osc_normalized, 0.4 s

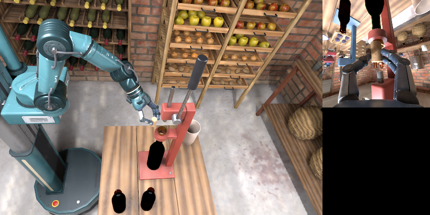R 540 -154 409, 54 -43 -72, 66 75 4, 17, tips 0 -16 121, 10 16 123, -10 16 123. Camera 434 -616 1091, 17 60 -78, 99 -10 13

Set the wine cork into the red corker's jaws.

[0.195, -0.128, 0.010, 0.000, -0.011, 0.015, 0.96, 0.000, 0.000, 0.000, 0.000, 0.000, 0.000, 0.000, 0.000, 0.000]
